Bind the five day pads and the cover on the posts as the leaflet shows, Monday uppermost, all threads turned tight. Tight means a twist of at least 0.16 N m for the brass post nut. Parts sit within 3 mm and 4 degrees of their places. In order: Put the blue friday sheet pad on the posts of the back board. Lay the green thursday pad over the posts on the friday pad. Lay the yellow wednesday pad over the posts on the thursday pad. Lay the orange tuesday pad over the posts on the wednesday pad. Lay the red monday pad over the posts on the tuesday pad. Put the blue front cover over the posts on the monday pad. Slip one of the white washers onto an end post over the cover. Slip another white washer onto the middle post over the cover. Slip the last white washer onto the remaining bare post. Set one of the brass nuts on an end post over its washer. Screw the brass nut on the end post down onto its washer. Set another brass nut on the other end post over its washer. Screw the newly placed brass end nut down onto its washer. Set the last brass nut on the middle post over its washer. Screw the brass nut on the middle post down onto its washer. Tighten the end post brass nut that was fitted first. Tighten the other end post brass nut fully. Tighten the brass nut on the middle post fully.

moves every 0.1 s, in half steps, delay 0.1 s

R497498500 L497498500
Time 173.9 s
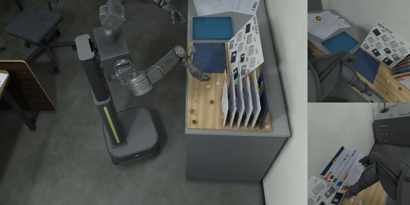C555 R545813512574553543521541412081t513490603i518589604m503590605r489590602l476588586e461767459 L513830633534556424431460440081t513510603i518411604m503411605r489410602l476412586e421820690

R498496499 L497496500
R498486499e502488501 L497486500e501488498
R498474499e502474501 L498474499e503474500
R496458499e502458501 L498458499e503460500
R496446499e502448501 L498446499e503450500
R496434499e499442502 L497434500e504444498
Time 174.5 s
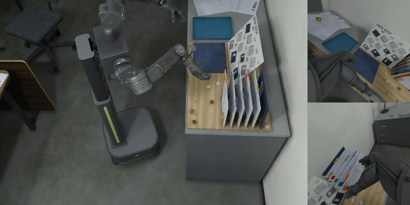C555 R546809512574553542521541412081t513490603i518589604m503590605r489590602l476588586e461764459 L513827633534556424431460440081t513510603i518411604m503411605r489410602l476412586e421816690

R497436500e500442503 L497436500e503442500
R498440499e500444503 L497440500e503444500
R498444499e502446501 L498444499e503448500
R498444499e502446501 L498444499e503448500
R497446500e502446501 L497446498e501448498
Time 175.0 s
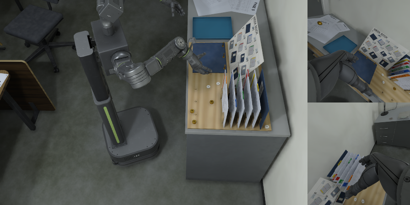C555 R545797512574553542521541412081t513490603i518589604m503590605r489590602l476588586e460752459 L513814633534556424431460440081t513510603i518411604m503411605r489410602l476412586e421805690

R497446500e502446501 L497446498e500448500
R497446500e502446501 L496446499e500448500
R498448499e502446501 L497448500e500448500
R498448499e502448501 L497448500e500448500
R497450498e502448501 L498448499e503450500
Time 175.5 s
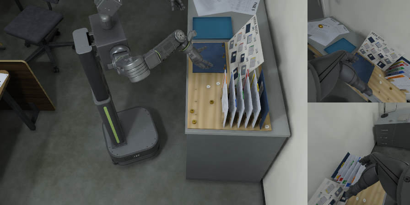C555 R545786512574553543521541412081t513490603i518589604m503590605r489590602l476588586e460741459 L513803633534556424431460440081t513510603i518411604m503411605r489410602l476412586e421794690

R496448499e502448501 L498446499e503450500
R496448499e503448500 L498448499e503450500
R497444500e502446501 L497446500e501446498
R498446499e503446502 L497448500e500448500
R498454499e504448501 L497454500e500450500
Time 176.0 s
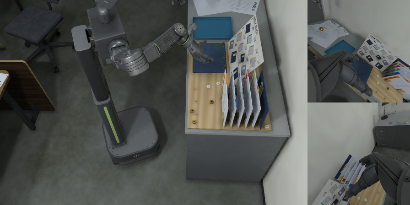C555 R545775512574553542521541412081t513490603i518589604m503590605r489590602l476588586e460731459 L514792633534556424431460440081t513510603i518411604m503411605r489410602l476412586e421783690

R498468499e507458501 L497466500e498460499
Le501476498
R496492499
hold
hold
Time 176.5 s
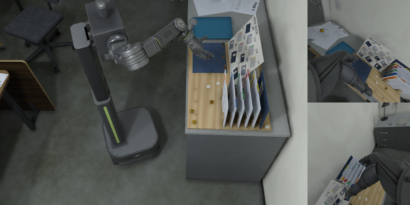C555 R545769512574553542521541412081t513490603i518589604m503590605r489590602l476588586e461723459 L513786633534556424431460440081t513510603i518411604m503411605r489410602l476412586e421776690

hold
hold
L497498498 B503494496
B508485490
B514475483
B518466476
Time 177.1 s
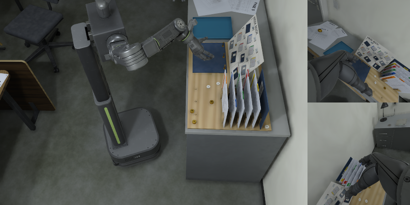C555 R546768508575553541520541411081t513490603i518589604m503590605r489590602l476588586e462723456 L517786629533555423430460441081t513510603i518411604m503411605r489410602l476412586e425776687

B522457470
B525450466
B528445463
B529442460
B530441459
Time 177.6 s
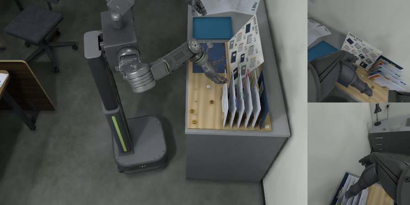C555 R559769467579553532509541409081t513490603i518589604m503590605r489590602l476588586e467723430 L545786591523556420424460450081t513510603i518411604m503411605r489410602l476412586e457776664

R496498499 B530441459
B529442461
B527446463
B525452466
B522459471
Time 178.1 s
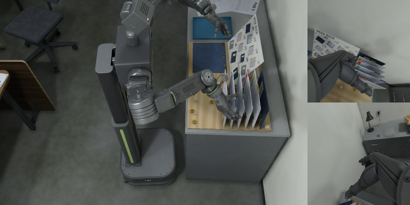C555 R567769419582553520495542409081t513490603i518589604m503590605r489590602l476588586e470723396 L571786543511556418417460462081t513510603i518411604m503411605r489410602l476412586e494776629

B518466477
B513475483
B508486490
hold
hold
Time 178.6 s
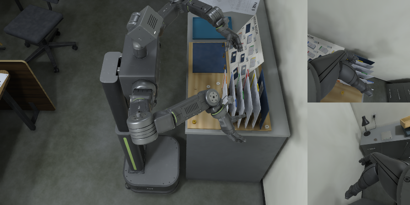C555 R568769396584553515489542410081t513490603i518589604m503590605r489590602l476588586e470723377 L580786520505556418415460467081t513510603i518411604m503411605r489410602l476412586e512775608

hold
hold
hold
hold
hold
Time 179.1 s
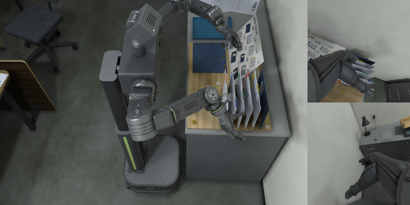C555 R568769398584553514489541410081t513490603i518589604m503590605r489590602l476588586e470723378 L579786523505556417415460467081t513510603i518411604m503411605r489410602l476412586e512776608

hold
hold
L496498505
hold
hold
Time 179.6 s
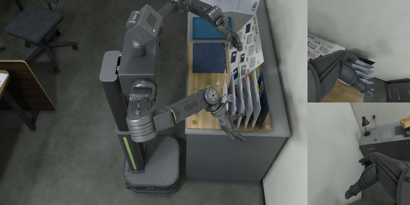C555 R567768398584553514489541410081t513490603i518589604m503590605r489590602l476588586e470723377 L579786522505556417415460467081t513510603i518411604m503411605r489410602l476412586e512776608

hold
L511514483503500492500t500497501i500504501m500504500r500504500l500503502
L521532466508500486500t500491501i500509501m500509500r500510500l500507504
L532552439512502479500t500488501i500513501m500512500r500512500l500509504
L538568415515502474500t500488500i500512500m500512500r500512500l501510504
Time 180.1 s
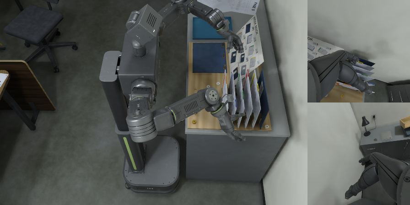C555 R567769398584553514489541410081t513490603i518589604m503590605r489590602l476588586e470723377 L582789519508558419413464466074t513504605i518418606m503417605r489417602l476417588e514777607

L534578400518504473500t500489500i500511500m500512500r500512500l501509503
L528584392521508473500t500489500i500511500m500512500r500512500l500510501
L517590399525514474500t500487500i500511500m500512500r500512500l500513500
L509596413530518478500t500489500i500512500m500512500r500512500l500511500e548540428
L501596440535522481500t500490500i500513500m500512500r500512500l500512500
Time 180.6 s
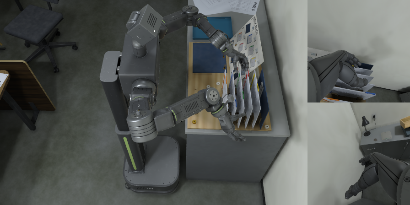C555 R568769398584553514489541410081t513490603i518589604m503590605r489590602l476588586e470723377 L589806499514567427406485468038t513486605i518436606m503436605r490436602l477435592e527786593

L496592466538526487500t500490500i500506500m500510500r500507500l500505500
L492584494540528491500t500491500i500506500m500505500r500505500l500505500
L492578514541528493500t500496500m500503500r500503500l500504500
L491572531541528496500t500498499i500503499
L493568542541528499500t500499500l500502500
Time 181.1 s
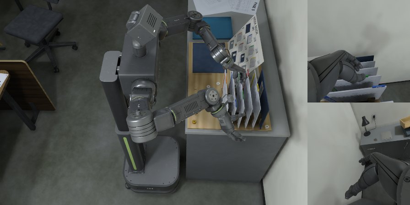C555 R568769398584553514489541410081t513490603i518589604m503590605r489590602l476588586e470723377 L589825495508584446401500485015t513475605i518448606m503447605r490446602l477445592e532791586

L492566552540528501500e496486512
L492562557539528502500i500499500e495486514
L494552554533524503500e495486514
L494540546529518502500e496488512
L496524532517512501500
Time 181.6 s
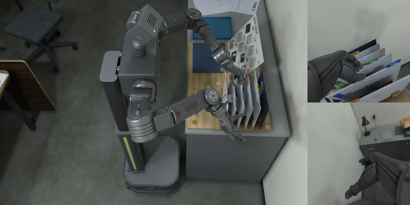C555 R568769398584553514489541410081t513490603i518589604m503590605r489590602l476588586e470723377 L587839506499595470400501504014t513474605i518448605m503447605r490447602l477446592e530789588

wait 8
L496498502
hold
L496498502
hold
hold
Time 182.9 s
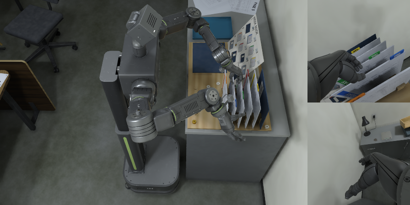C555 R568769398584553514489541410081t513490603i518589604m503590605r489590602l476588586e470723377 L587841509498597475400500508014t513474605i518448605m503447605r490447602l477446592e530788590

L496520495
L496540489
L495560486
L495568484502500501500
L495568484
L494560485
